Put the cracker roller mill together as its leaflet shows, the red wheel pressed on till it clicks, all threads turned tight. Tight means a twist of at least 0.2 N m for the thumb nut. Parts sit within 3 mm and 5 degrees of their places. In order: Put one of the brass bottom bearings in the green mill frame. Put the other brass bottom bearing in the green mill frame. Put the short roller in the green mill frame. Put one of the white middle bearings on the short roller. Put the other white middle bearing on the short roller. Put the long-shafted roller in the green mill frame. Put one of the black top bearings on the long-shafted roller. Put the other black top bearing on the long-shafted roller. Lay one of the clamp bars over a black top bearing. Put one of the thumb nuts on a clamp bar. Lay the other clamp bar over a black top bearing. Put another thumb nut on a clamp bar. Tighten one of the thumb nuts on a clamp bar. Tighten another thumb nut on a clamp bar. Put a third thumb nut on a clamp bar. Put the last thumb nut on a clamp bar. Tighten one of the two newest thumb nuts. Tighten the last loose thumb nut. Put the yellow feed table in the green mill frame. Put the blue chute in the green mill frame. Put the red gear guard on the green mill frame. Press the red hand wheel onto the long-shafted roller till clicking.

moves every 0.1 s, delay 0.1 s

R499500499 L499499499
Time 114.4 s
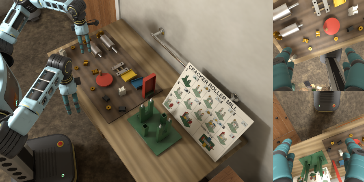C554 R433734410500600500475500597112t519434631i519566631m481566631r481434631e403687340 L430751511500600500525500403112t519566631i519434631m481434631r481566631e360709538

B502501504
B506503514
B513507528
B519510542
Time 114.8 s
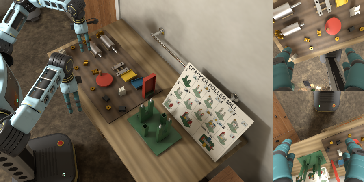C554 R434734413500600500472500596112t519434631i519566631m481566631r481434631e405687342 L428750514500600500528500404112t519566631i519434631m481434631r481566631e359709540

R501500504 B524513554
B528516563
B531518569
B532519573
